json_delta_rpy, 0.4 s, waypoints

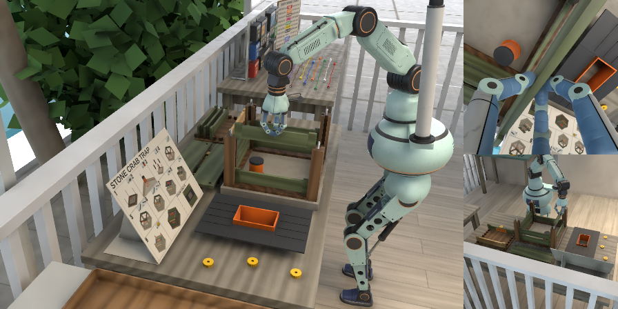R 427 412 288, -2 -6 -100, -2 100 -6, 5, tips 0 -16 147, 3 5 145, -8 6 144. Base. Camera 203 1828 951, 23 -85 -47, -96 -27 3

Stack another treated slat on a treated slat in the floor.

{"arm": {"position": {"x": -0.1, "y": 0.1, "z": -63.2}, "grip": 0.00, "thumb": {"thumb_x": 0.0, "thumb_y": 18.0, "thumb_z": -9.1}, "index": {"index_x": -13.1, "index_y": -14.9, "index_z": -12.0}, "middle": {"middle_x": 13.7, "middle_y": -9.1, "middle_z": -9.5}}, "base": {"forward": 0.2, "left": -0.1, "turn_left": 0.0}}
